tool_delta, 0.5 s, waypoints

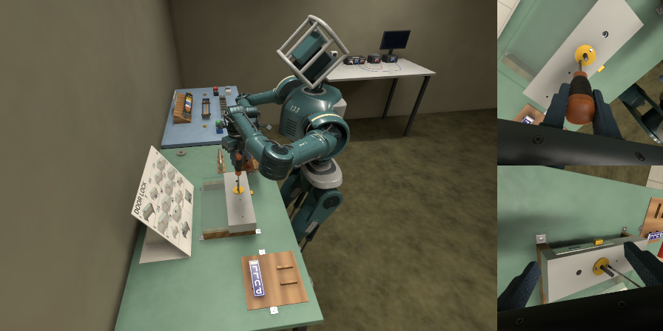R 16 714 1041, 7 85 -53, 41 -50 -76, 110. L -53 624 882, 0 100 0, 80 0 60, 28. Base. Camera 887, -1 59 81, 100 1 0

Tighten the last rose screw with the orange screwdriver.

R500500500 L500499496501500488472
